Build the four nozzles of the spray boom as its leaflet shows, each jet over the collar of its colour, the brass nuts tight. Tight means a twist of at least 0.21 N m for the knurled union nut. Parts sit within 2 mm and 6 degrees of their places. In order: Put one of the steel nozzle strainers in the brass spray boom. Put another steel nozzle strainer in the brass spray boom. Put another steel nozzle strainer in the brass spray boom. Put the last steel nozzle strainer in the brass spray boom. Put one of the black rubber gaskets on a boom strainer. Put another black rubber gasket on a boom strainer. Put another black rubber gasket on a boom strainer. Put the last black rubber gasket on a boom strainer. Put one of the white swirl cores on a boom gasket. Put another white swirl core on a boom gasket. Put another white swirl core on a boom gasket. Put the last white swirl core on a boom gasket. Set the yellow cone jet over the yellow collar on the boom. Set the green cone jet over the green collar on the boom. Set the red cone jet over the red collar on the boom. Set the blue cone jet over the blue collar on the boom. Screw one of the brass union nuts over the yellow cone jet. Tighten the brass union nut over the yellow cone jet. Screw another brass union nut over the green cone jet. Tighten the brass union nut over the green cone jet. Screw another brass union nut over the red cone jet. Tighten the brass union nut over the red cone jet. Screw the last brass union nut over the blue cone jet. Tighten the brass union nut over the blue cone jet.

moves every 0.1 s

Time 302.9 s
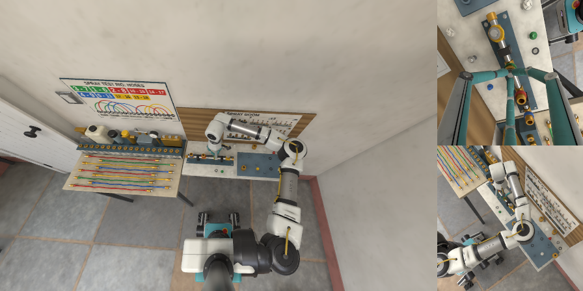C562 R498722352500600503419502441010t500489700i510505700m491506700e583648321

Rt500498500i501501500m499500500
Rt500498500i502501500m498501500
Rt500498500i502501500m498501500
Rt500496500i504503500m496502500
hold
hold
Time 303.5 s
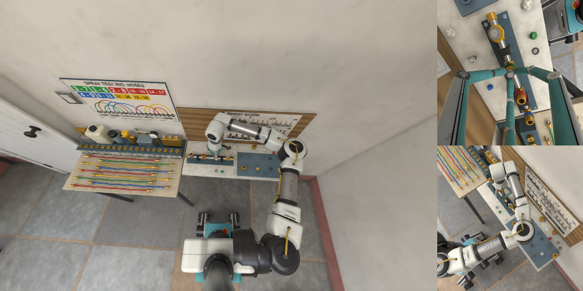C562 R498722352500600503419502441019t500484700i514508700m487508699e583648321

Rt500499500
Rm499500500
R499495499
R499491499
R499484499
R501480499t500499500i501500500m499501500
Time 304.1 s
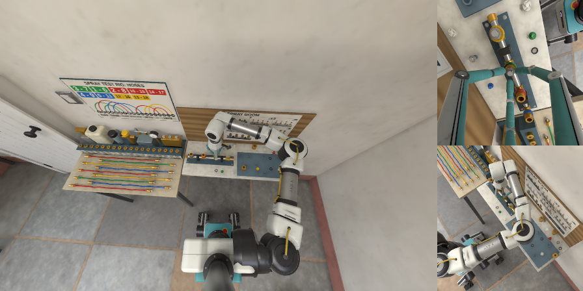C562 R498719352500600503419502441022t500483700i515509700m485508700e583647321

R513480501
R529484504500501500500
R547493506500502500500
R560500508501502500500
R567506509501503500500
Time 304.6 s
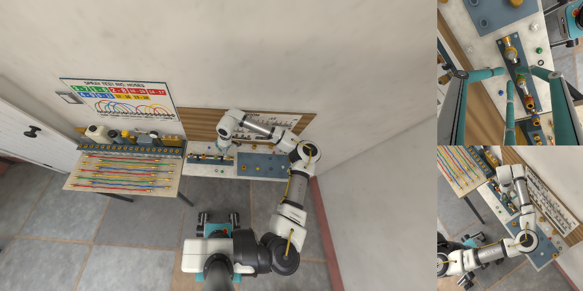C562 R515715354499600504418502443024t500482700i516509700m484509700e594645316

R570508509501503499500
R570509509500503499500
R570508509500503499500e546506468
R570508510501503500500e541504468
R570508510501504500500
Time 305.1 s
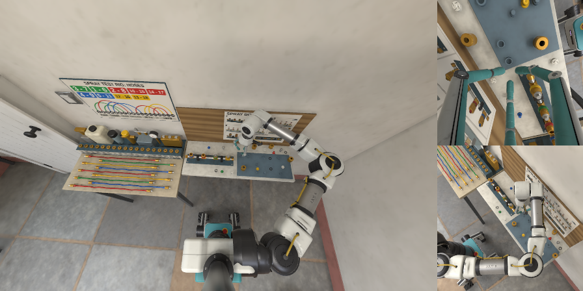C562 R544719359499600505416502446024t500482700i516509700m484509700e614648303

R570508510501504499500
R570508509501504499500
R570508510501503499500
R570508510501503499500
R570508509501503500500
